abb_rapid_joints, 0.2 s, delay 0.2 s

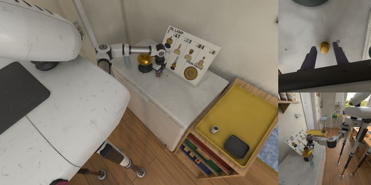R joints -54 92 101 100 90 79 50, 752 45 35, 0 0 -100, 99 -10 0, 42. Torso joints 687. Base. Camera 131 -335 818, 40 42 -82, 62 -78 -9
MoveAbsJ [-54.2,92.2,100.6,100.0,89.9,79.3,50.4], vmax, fine, tool0;
g_MoveTo 41.6;
Set_torso [687.5];
Set_base [0.0,0.0,0.0];

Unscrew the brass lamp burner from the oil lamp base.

MoveAbsJ [-55.3,97.2,94.9,100.5,84.1,83.8,56.7], vmax, fine, tool0;
g_MoveTo 77.7;
